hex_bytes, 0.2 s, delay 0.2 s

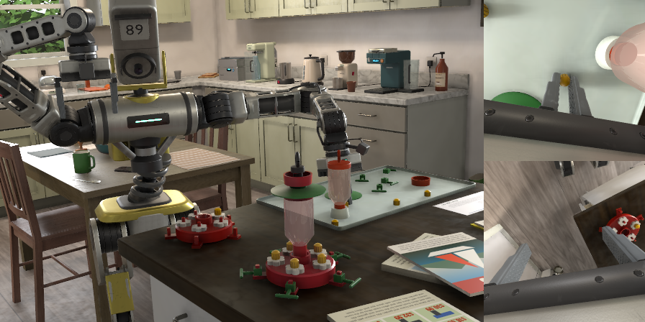R -371 181 1413, 0 100 0, 93 0 36, 110. L 248 465 1518, 10 98 -19, -87 0 -49, 15. Base. Camera 486, -1 22 98, 100 5 0

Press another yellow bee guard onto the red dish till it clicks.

80080080080080080000084B8AD6B7800800800EFA800800800
